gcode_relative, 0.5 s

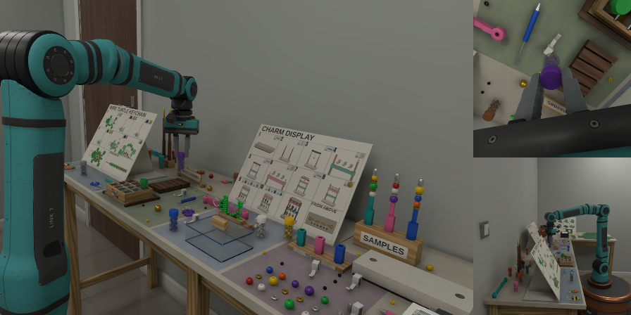R 614 196 955, 0 -1 -100, -61 79 -1, 24. Base. Camera -167 -714 1233, 74 63 -23, 65 -76 5

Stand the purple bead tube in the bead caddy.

G91 G1 X-95.1 Y68.0 Z-11.8 A-0.1 B0.1 C1.6 S0.0
